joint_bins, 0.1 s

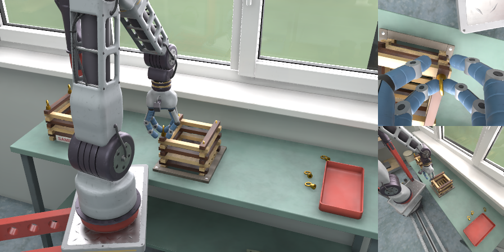R joints -61 1 142 -1 40 -110, 463 256 873, -1 -5 -100, -99 15 0, 23, tips 18 -20 147, 18 19 146, -18 8 146, -18 -8 145. Torso joints 296. Base. Camera 485 -894 1584, 5 86 -52, 100 -5 0

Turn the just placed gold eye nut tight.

126 126 130 129 124 174 48 128 128 128 128 128 128 128 128 128 128 128 128 128 128 128 128
